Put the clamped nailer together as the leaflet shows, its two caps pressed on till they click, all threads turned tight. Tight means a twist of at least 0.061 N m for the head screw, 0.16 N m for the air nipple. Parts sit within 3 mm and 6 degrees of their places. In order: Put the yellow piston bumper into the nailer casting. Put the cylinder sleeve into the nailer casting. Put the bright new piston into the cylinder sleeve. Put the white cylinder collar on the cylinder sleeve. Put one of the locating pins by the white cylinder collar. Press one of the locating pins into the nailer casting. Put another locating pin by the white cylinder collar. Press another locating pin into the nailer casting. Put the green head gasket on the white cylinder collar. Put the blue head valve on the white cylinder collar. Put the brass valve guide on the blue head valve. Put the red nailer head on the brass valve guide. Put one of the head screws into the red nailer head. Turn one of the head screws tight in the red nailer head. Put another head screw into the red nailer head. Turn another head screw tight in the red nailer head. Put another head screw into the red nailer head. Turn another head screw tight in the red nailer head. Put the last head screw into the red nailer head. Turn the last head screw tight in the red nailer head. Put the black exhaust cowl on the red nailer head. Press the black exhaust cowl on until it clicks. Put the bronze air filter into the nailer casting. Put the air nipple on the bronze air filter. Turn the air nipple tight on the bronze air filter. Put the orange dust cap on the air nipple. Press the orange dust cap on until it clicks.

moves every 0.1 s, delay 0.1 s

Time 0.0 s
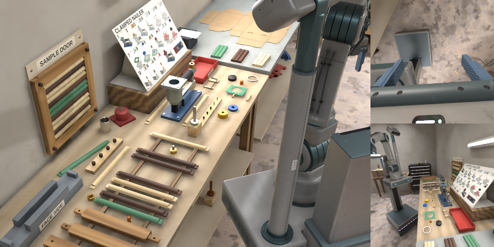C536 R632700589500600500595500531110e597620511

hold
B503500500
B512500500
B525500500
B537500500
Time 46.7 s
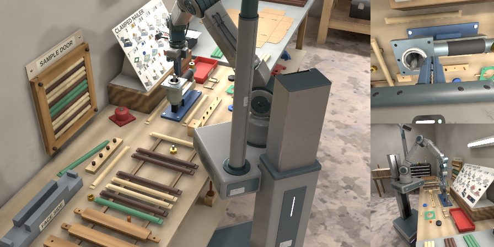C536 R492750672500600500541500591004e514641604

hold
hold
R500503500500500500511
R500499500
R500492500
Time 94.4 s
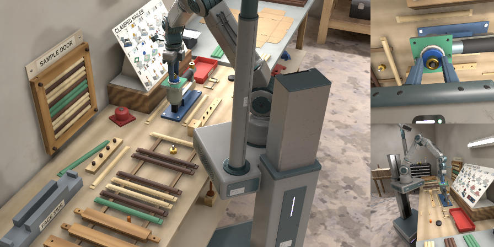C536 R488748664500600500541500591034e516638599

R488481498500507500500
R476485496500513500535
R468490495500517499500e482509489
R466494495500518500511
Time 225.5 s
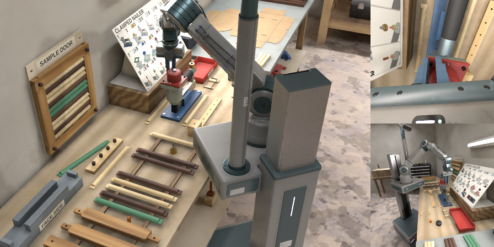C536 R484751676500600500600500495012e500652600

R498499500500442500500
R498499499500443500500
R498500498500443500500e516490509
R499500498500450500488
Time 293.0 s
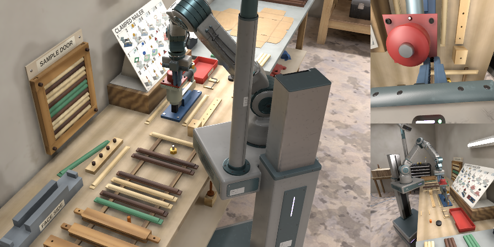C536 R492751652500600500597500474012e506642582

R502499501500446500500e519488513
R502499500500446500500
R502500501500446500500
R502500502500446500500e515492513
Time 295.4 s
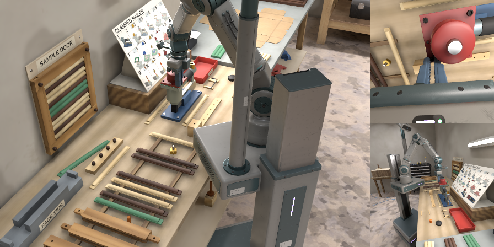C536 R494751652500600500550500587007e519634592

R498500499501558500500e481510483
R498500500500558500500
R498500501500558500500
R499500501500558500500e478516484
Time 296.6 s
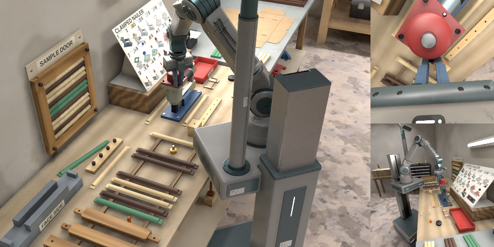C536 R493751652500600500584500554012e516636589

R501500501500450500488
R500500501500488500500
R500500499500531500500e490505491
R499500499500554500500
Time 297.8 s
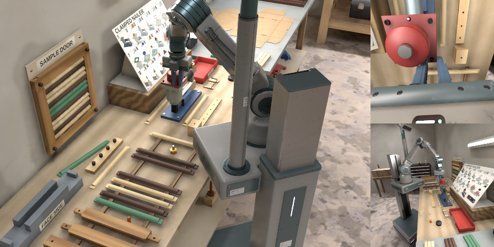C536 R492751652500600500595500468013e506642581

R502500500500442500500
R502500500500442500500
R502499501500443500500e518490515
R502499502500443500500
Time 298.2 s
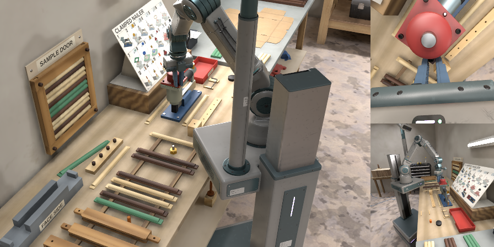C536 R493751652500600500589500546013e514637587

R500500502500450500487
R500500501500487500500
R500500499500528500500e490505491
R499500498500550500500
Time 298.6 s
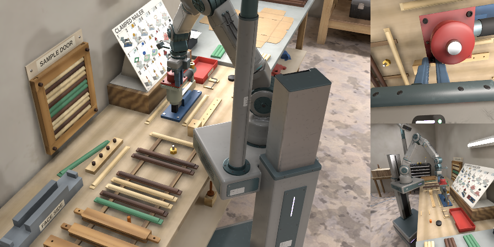C536 R494751653500600500549500587013e519634592

R498500498500554500500
R499500499500554500500e482510486
R499500500500554500500
R499500500500554500500
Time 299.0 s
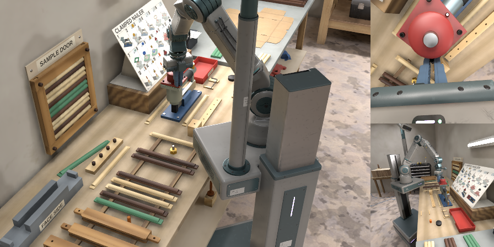C536 R493751652500600500595500531007e513638586

R499500501500551500500e480515486
R500500501500533500500
hold
hold
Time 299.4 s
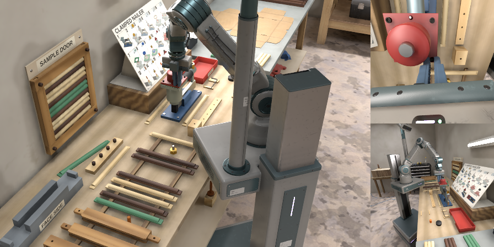C536 R492751652500600500594500465007e505643581

hold
R502500500500478499510
R503500500500457499506
R503500500500447500500e519487514
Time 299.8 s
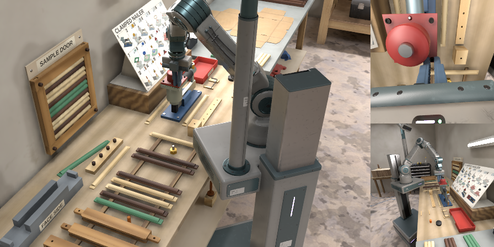C536 R492751652500600500599500483017e509640583

R503499501500446500500
R502499500500445500500
R502499501500446500500e516491514
R501500502500446500500
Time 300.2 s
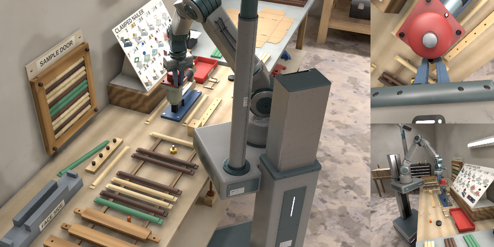C536 R493751652500600500587500549013e515636588

R500500501500453500487
R500500501500491500500
R500500499500532500500e490505491
R500500499500554500500
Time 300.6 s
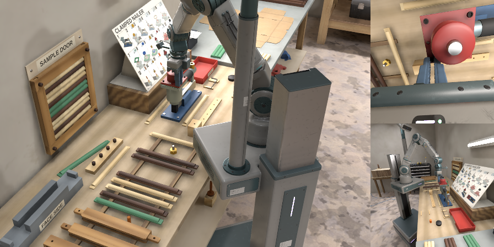C536 R493751652500600500549500587007e519634592

R499500499500558500500e480511483
R499500499500558500500
R499500499500558499500
R499500500500558500500e478515484
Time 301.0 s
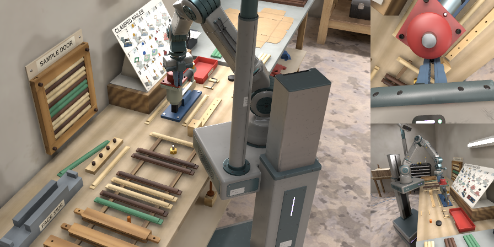C536 R493751652500600500597500526007e512638585

R499500500500550500510
R501500500500512500506
R502500500500469500500
R503500501500447500500
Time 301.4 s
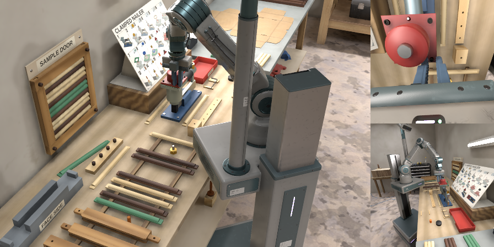C536 R492751652500600500595500468013e506642581

R503500500500443500500e519488513
R502499500500442500500
R502499501500442500500
R502499502500443500500
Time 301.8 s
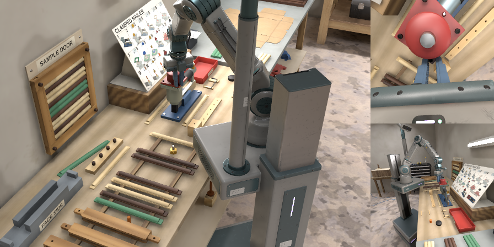C536 R493751652500600500589500546013e514637587

R501500502500451500487e512494511
R500500500500489500500
R499500499500530500500
R499500498500553500500e483508485
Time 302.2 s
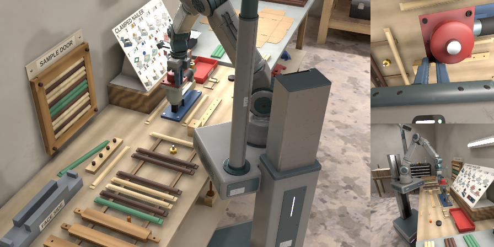C536 R494751652500600500550500586013e519634592

R498500498500557500500
R499500500500558499500
R499500500500558499500
R499500501501558500500e478515484
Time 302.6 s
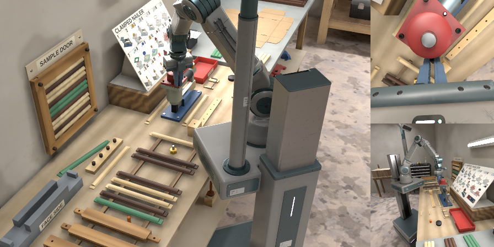C536 R493751652500600499597500525007e512638586

R499500501501550500510
R501500501501511500506
R502500500500469500500
R503500500500447500500e518487513
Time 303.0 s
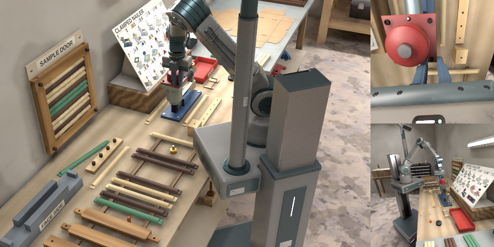C536 R492751652500600500595500468013e506642581

R503500500500443500500
R502500500500442499500
R502499502500442500500
R502499502500443500500e516492514
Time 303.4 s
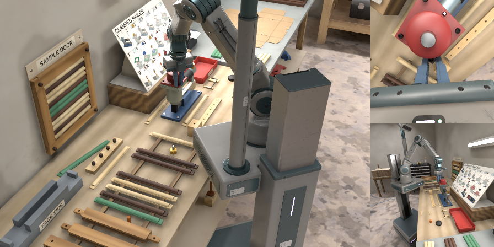C536 R493751652500600500589500545013e514637587

R501500501500451500487
R500500500500489500500
R500500499500530500500
R499500499500553500500e483509485
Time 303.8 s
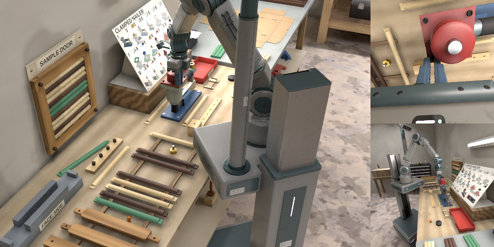C536 R494751652500600500550500587007e519634592

R499500499500558500500
R499500500500559500500
R499500500500558500500e478514484
R499500501500558499500
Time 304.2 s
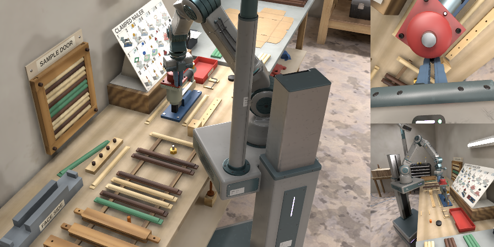C536 R493751652500600500597500526007e512638586

R499500501500550499510
R501500501501512500505
R502500500501470500500
R503500500500447500500e518487513
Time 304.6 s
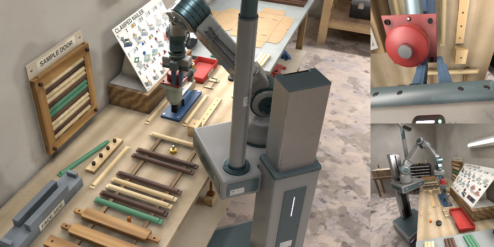C536 R492751652500600500595500469017e506642581

R503500501500443500500
R502500501500443500500
R502499501500443500500e517490514
R502499502500442500500
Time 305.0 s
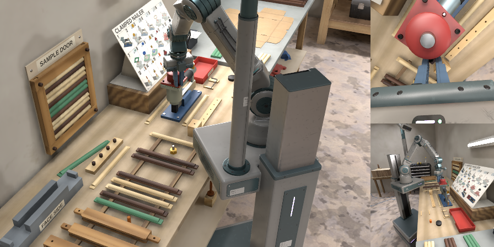C536 R493751652500600500589500545012e514637588

R501500501500450500488
R500500501500488500500
R499500499500528500500e490505491
R499500499500550499500
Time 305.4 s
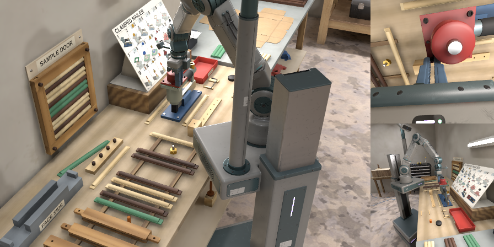C536 R493751652499600500549501587007e519634592

R499500499500555499500
R499500500500555500500
R499500500501554500500e481512484
R499500501501554500500
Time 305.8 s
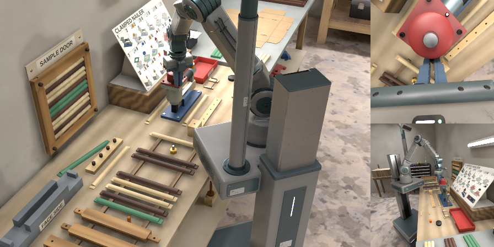C536 R493751652500600499595500531007e513637586

R499500501500551500500
R500500501500533500500
hold
hold
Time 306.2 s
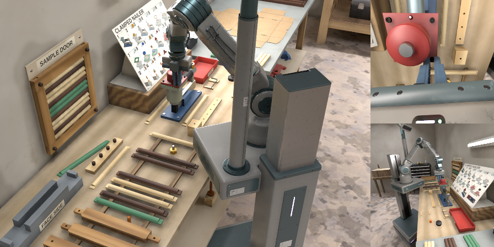C536 R492751652500600500594500465007e506642581

hold
R502500500500478499510e505496503
R503500500500456499505
R504500501500446500500
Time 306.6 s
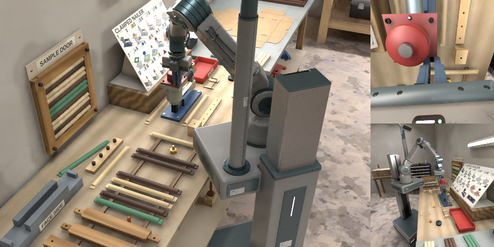C536 R492751652500600500597500474012e507642582

R503499501500446501500e518488513
R502499500500446500500
R501500500500446500500
R502500502500446500500
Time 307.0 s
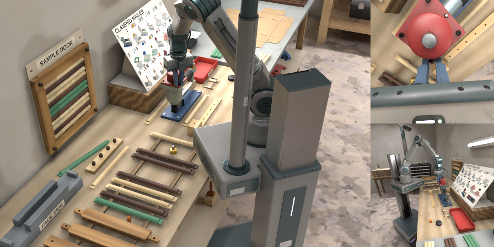C536 R493751652500600500587500549012e514637587

R502500502500454500488
R500499500500491500500e501499500
R500500499501532500500
R499500499500554500500
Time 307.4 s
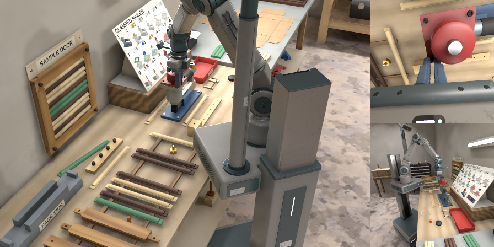C536 R494751652500600500550500587007e519634592

R499500499500558500500e481510485
R499500500500558500500
R499500500500558499500
R499500501500557499500e478516484
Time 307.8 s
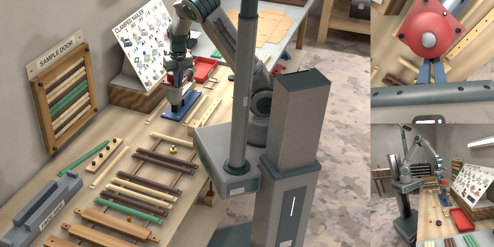C536 R493751652500600500597500525007e512638586

R499500501500550500510
R501500501501512500506
R503500501501470500500e509493506
R503499500500447500500
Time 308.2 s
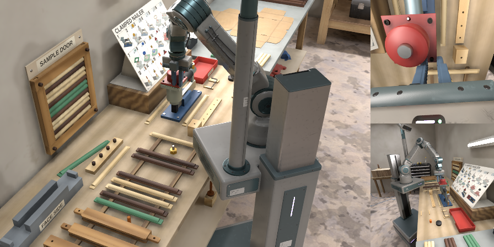C536 R492751652500600500595500468017e506642581

R502500500500442499500
R502500500500442499500
R502500501500443500500e517490514
R502499502500443500500
